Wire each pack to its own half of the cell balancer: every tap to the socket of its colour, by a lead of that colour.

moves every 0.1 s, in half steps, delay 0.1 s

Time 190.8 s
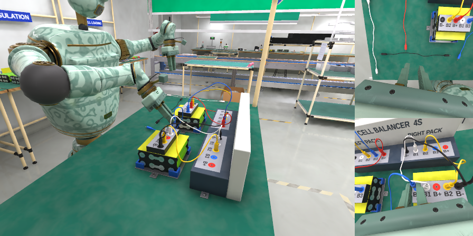C524 R492574410563577490484500401013e423525351 L489548527513599492449500414023e452515594

hold
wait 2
R496504498
R495512494
R496520495
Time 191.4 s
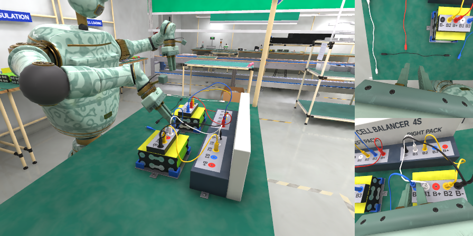C524 R491575410563577490484500401013e423525351 L489548527513599492449500414023e452515594

R497524500
R498516501
hold
hold
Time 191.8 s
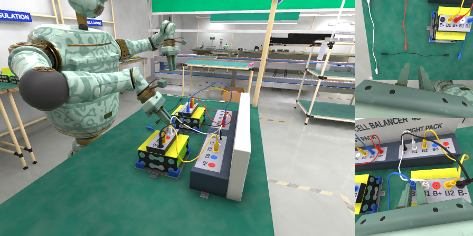C524 R491578409564576490484501401013e422528351 L489548527513599492449500414023e452515594

R499514498
R500522500
R500524500
R499528498
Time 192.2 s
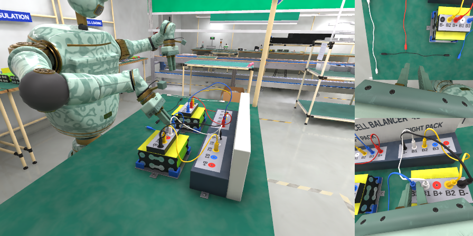C524 R491579410565576490484500401013e422529351 L488548527513599492449500414023e452515594

R499528498
R499524498
hold
hold
R499514498
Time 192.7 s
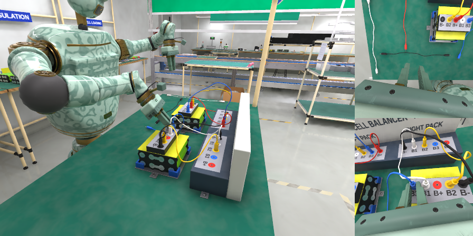C524 R491581410565575490484500401013e422530351 L488548527513599492449500414023e452515594

R499504498
R498500501
R498496501
hold
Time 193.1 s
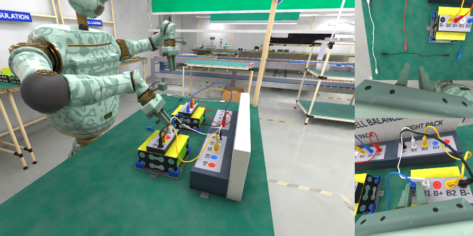C524 R491581409564576490484500401013e422530351 L489548527513599492449500414023e452515594

hold
R497496500500500500510
R497496500500500500507
hold
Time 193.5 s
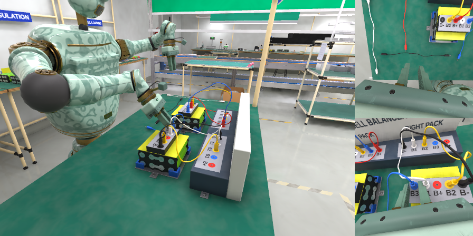C524 R491580409563577490484500401023e423530351 L489548527513599492449500414023e452515594

hold
hold
hold
R491474502
R481448503e498460494
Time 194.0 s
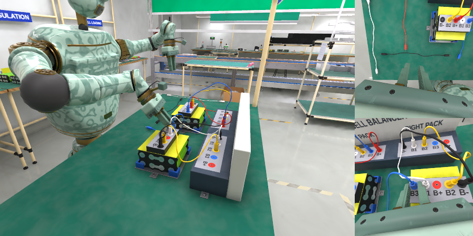C524 R491580409563577490484500401020e422529351 L489548527513599492449500414023e452515594

R471422506
R465412509500500506500
R464436523503500519500
R467470539506502532500
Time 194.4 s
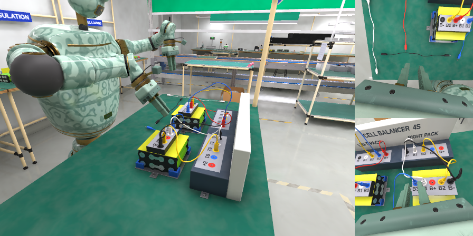C524 R485565411562578490484500401020e422518350 L489548527513599492449500414023e452515594

R475496542507506536500
R481512540507510536512
R482518537509514535500
R482518534509518532500
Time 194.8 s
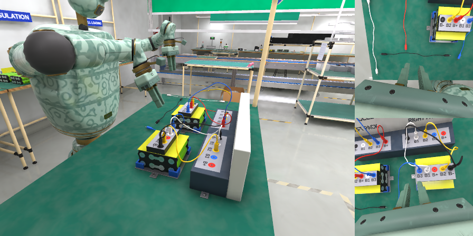C524 R480563419541591492480500402024e428509357 L489548527513599492449500414023e452515594

R483516533509518532500
R483516533510518531500
R485518531512520529500
R485518531512520529500
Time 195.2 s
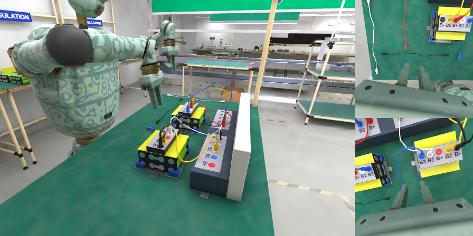C524 R476566426516598494466500406032e434507364 L489548527513599492449500414023e452515594

R483516533515518530500
R483516533515518530500
R485518531516520528500
R483518533518520527500
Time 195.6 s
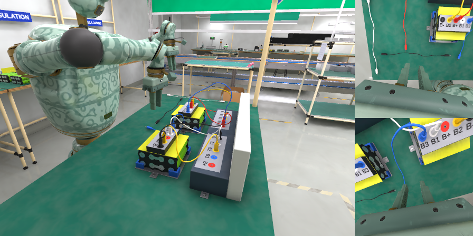C524 R473570433494600503453500412032e438509369 L489548527513599492449500414023e452515594

R485518531518518527500
R485518531519518526500
R485520531519520526500
R483522530521520524500
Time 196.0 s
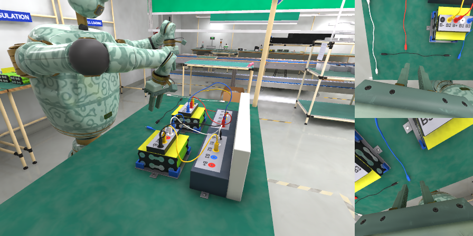C524 R469574440475595519440500420032e441515371 L489548527513599492449500414023e452515594

R485522529522518523500
R485522529522520523500
R483526530524520522500
R485530531523520520500
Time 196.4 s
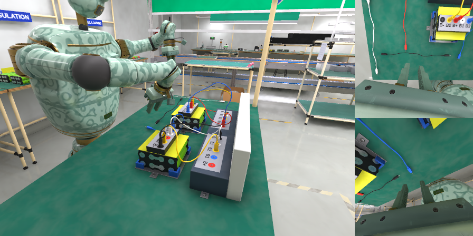C524 R466579447462584538429500430032e440524371 L489548527513599492449500414023e452515594

R483538533520518517500
R485544531516514513500
R487540524511508507500
R490532516
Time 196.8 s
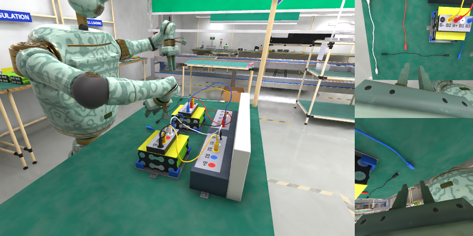C524 R463587454458572555420499440032e438536370 L489548527513599492449500414023e452515594

R494518508
R497506503
hold
hold
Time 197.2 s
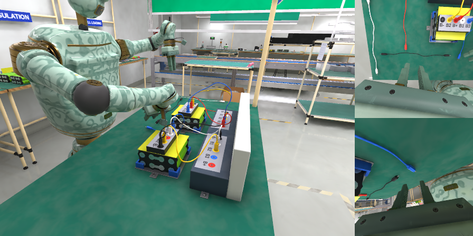C524 R462592456458571557420500441032e438539371 L489548527513599492449500414023e452515594

hold
R498516501500500500497
R497534505500498500500
R495544507
R497544503499498498500
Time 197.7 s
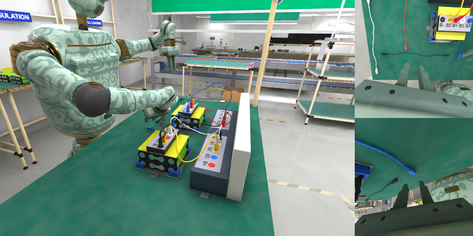C524 R461596457457570557420500440029e438542372 L489548527513599492449500414023e452515594

R496540501
R500532500
R500522500500500500500
R499514498
